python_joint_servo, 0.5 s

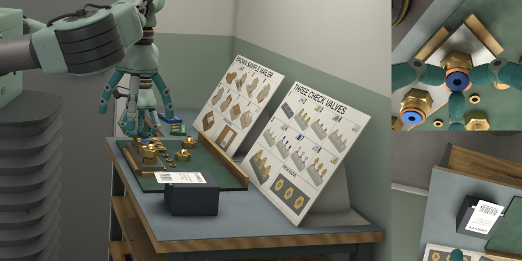R joints 104 35 -80 117 -115 125 131, 403 -135 256, 0 0 -100, 0 100 0, 142, tips 0 -82 147, 71 41 147, -71 41 147. L joints 80 77 -88 118 -127 100 101, 380 406 61, 0 0 -100, -1 100 0, 26, tips 0 22 132, 18 -10 132, -17 -10 132. Torso joints 328. Base. Camera 502 -1451 572, 2 97 -25, 100 0 7
right.servo_j([1.821, 0.616, -1.404, 2.042, -2.005, 2.176, 2.284])
right.gripper.move(0.142)
right.move_thumb(0.000, -0.082, 0.147)
right.move_index(0.071, 0.041, 0.147)
right.move_middle(-0.071, 0.041, 0.147)
left.servo_j([1.392, 1.346, -1.544, 2.065, -2.219, 1.749, 1.764])
left.gripper.move(0.026)
left.move_thumb(0.000, 0.022, 0.132)
left.move_index(0.018, -0.010, 0.132)
left.move_middle(-0.017, -0.010, 0.132)
torso.move(0.328)
base.move(0.000, 0.000, 0.000)

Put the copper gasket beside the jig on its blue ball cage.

left.gripper.move(0.035)
left.move_thumb(0.000, 0.027, 0.132)
left.move_index(0.023, -0.012, 0.132)
left.move_middle(-0.022, -0.013, 0.132)
